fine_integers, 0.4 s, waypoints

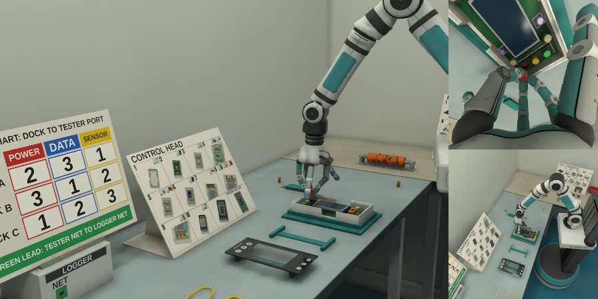R 522 -62 74, 3 -2 -100, 96 -28 3, 11, tips 0 -11 147, 106 -34 135, 9 12 147, -9 12 147, -109 -35 133. Base. Camera 243 1524 616, 33 -91 -25, -94 -34 -3
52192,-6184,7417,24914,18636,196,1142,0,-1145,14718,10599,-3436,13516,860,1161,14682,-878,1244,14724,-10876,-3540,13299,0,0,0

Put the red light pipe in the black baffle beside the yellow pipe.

52200,-5557,7133,24855,18759,309,0,0,-837,14558,10593,-3425,13525,656,978,14547,-687,946,14569,-10909,-3560,13284,1,-3,2
